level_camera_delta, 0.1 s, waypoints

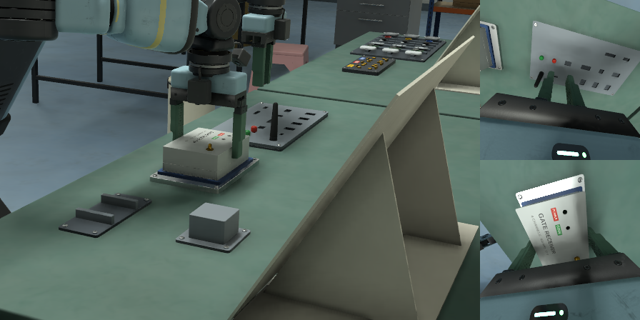R -36 367 1231, 1 100 0, 92 -1 -38, 93. L 54 303 1469, 0 100 0, 37 0 93, 24. Base. Camera 412, 1 30 95, 100 -5 0

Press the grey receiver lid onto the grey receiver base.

R500498500500500500490 L500500500500500500500 B500500500
